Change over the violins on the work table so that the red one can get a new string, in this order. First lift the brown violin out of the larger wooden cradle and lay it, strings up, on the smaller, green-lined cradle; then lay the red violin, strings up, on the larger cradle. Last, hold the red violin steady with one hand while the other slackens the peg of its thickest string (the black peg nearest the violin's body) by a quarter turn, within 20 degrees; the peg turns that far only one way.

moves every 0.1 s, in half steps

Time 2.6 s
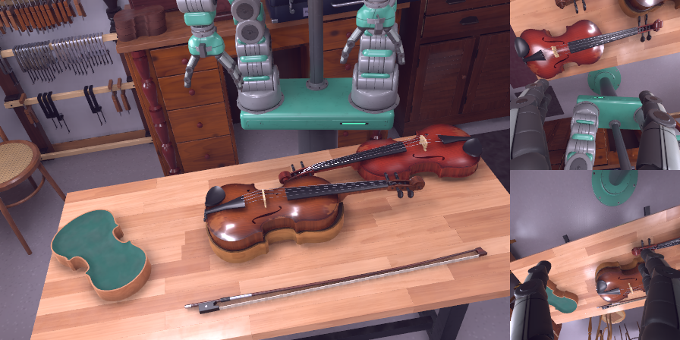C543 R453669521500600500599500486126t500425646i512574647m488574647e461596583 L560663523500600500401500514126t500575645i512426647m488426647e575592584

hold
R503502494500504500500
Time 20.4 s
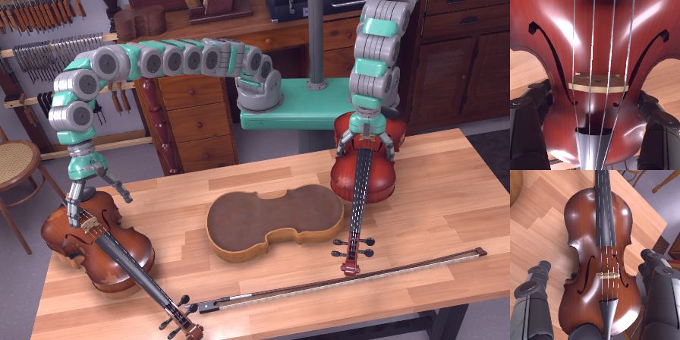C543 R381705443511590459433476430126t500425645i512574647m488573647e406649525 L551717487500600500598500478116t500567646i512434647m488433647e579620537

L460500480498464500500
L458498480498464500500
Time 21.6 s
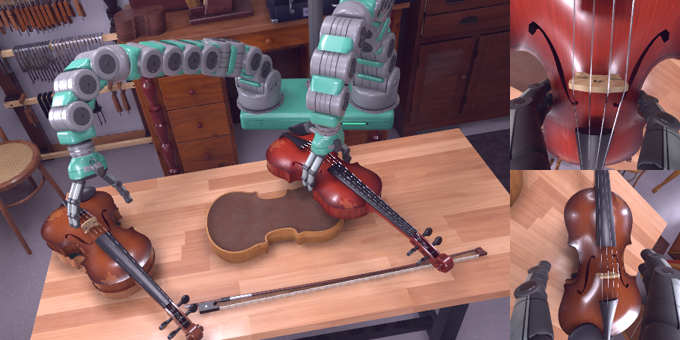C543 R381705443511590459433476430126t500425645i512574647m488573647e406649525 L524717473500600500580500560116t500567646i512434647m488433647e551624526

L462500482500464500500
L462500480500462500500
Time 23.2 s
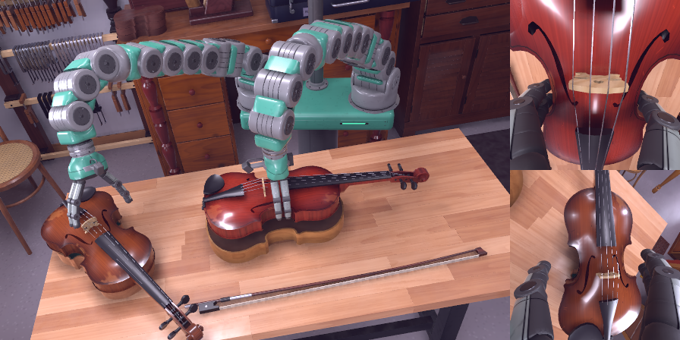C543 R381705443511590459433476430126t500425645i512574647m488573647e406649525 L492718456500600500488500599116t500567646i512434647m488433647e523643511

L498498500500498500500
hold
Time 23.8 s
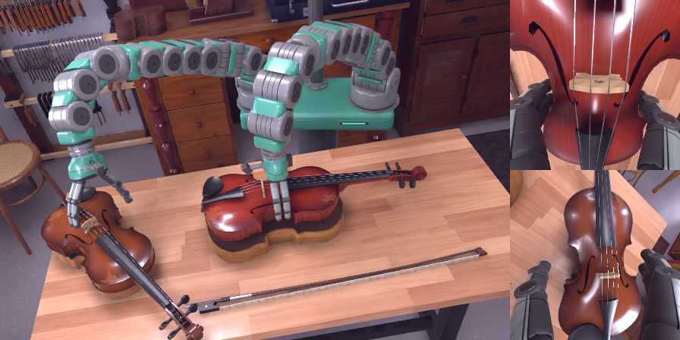C543 R381705443511590459433476430126t500425645i512574647m488573647e406650525 L492719456500600500487500599116t500567646i512434647m488434647e523643511

L500526500
L498532498
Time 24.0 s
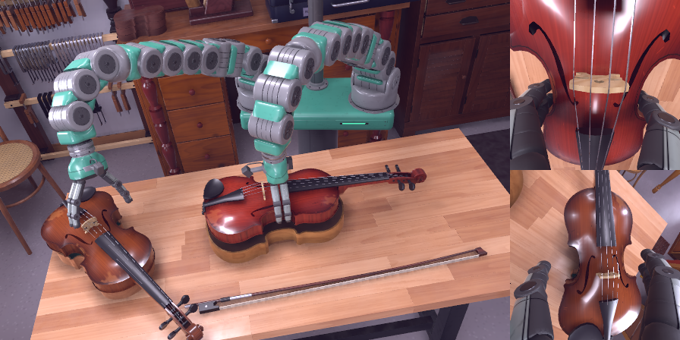C543 R381705443511590459433476430126t500425645i512574647m488573647e406650525 L492722457500600500487500599116t500567646i512434647m488434647e523644510

L498530498
L500522500
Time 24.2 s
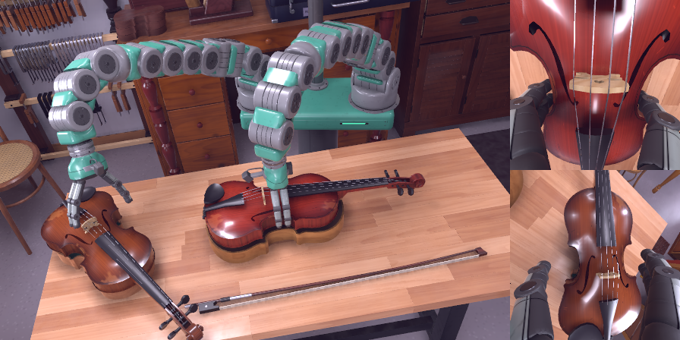C543 R381705443511590459433476430126t500425645i512574647m488573647e406650525 L491726456500600500487500599116t500567646i512434647m488434647e523645510

L500514500
L500508500
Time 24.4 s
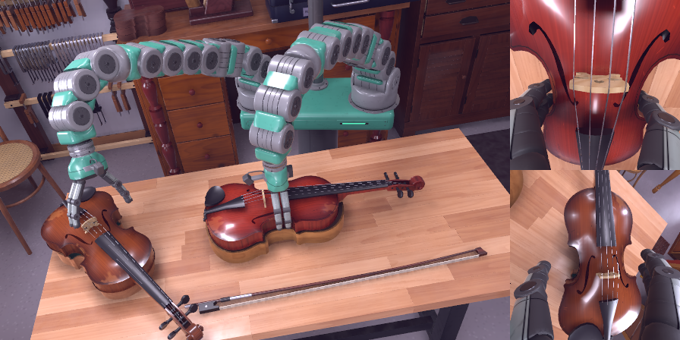C543 R381705443511590459433476430126t500425645i512574647m488573647e406650525 L491728456500600500487500599116t500567646i512434647m488434647e523646510

hold
hold
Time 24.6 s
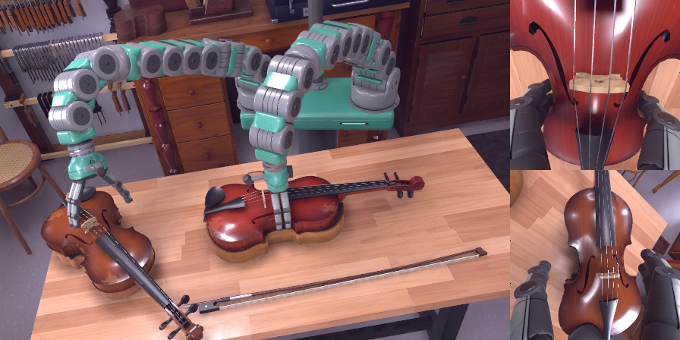C543 R381705443511590459433476430126t500425645i512574647m488573647e406650525 L491728456500600500487500599116t500567646i512434647m488434647e523646510

hold
L500504500t500487502i500511502m500512502
Lt500500501i500500501m500500501
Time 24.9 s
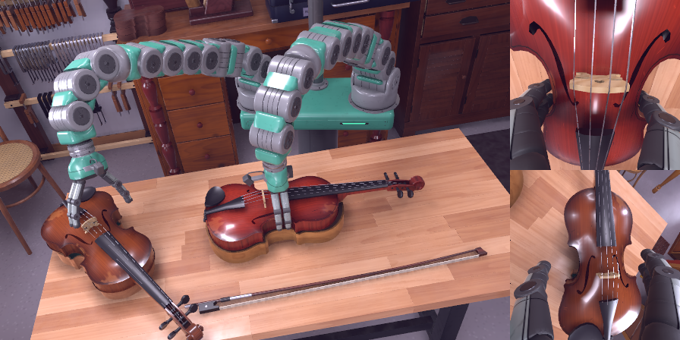C543 R381705443511590459433476430126t500425645i512574647m488573647e406650525 L491728456500600500487500599118t500568645i512434647m488433647e523646510

Lt500501500i500499500m500499500
Lt500501500i500498500m500498500
Lt500501500i500499500m500499500
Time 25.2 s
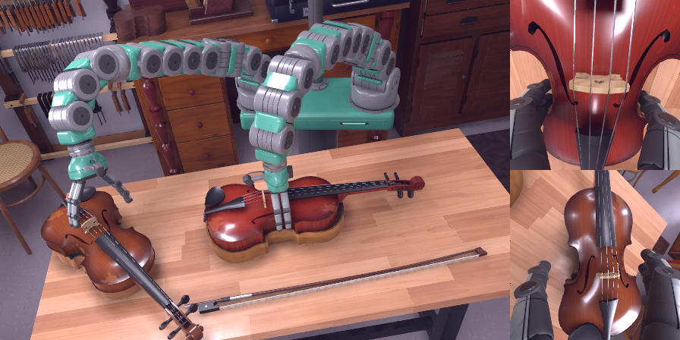C543 R381705443511590459433476430126t500425645i512574647m488573647e406650525 L491728456500600500487500599121t500570645i512432647m488431646e523646510

Lt500502500i500498500m500498500
Lt500504501i500495500m500495500
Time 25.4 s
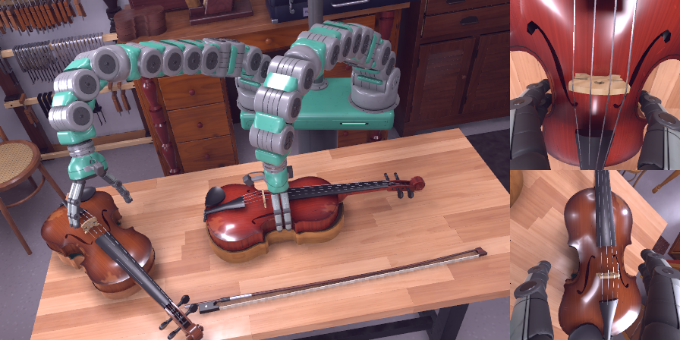C543 R381705443511590459433476430126t500425645i512574647m488573647e406650525 L491728456500600500487500599124t500571645i512431647m488430646e523646510

Lt500505500i500495500
Lt500503500i500497500
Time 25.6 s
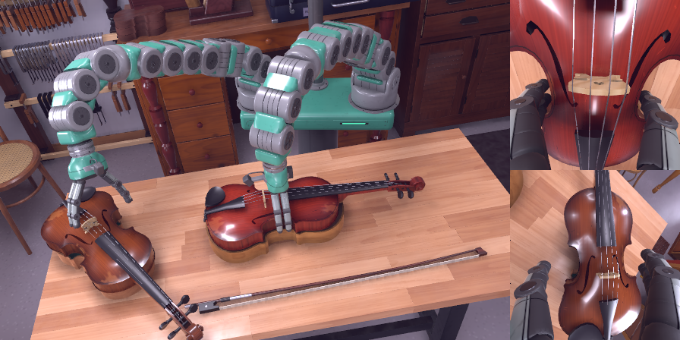C543 R381705443511590459433476430126t500425645i512574647m488573647e406650525 L491728456500600500487500599126t500575646i512427646m488426646e523646510

hold
L500494500
